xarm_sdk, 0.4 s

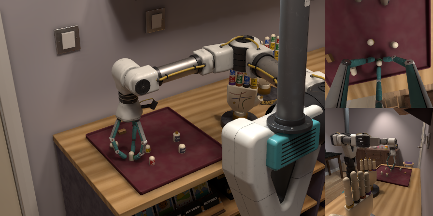R 569 41 26, 0 0 -100, -69 73 0, 30, tips 0 -21 199, 18 11 199, -18 11 200. Base. Camera -454 647 873, 71 -51 -49, -59 -81 -1
arm.set_servo_cartesian([569.2, 40.5, 25.8, 179.9, 0.1, -136.5])
arm.set_gripper_position(145)
arm.move_thumb(0.0, -21.3, 199.4)
arm.move_index(18.3, 10.6, 199.2)
arm.move_middle(-18.5, 10.7, 199.6)
base.move(0.0, 0.0, 0.0)

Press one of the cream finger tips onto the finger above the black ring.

arm.set_servo_cartesian([568.6, 40.8, 25.9, 179.9, 0.0, -136.5])
arm.set_gripper_position(67)
arm.move_thumb(0.0, -11.0, 199.4)
arm.move_index(10.0, 5.5, 199.2)
arm.move_middle(-13.5, 7.7, 199.6)
base.move(0.0, -0.1, 0.0)
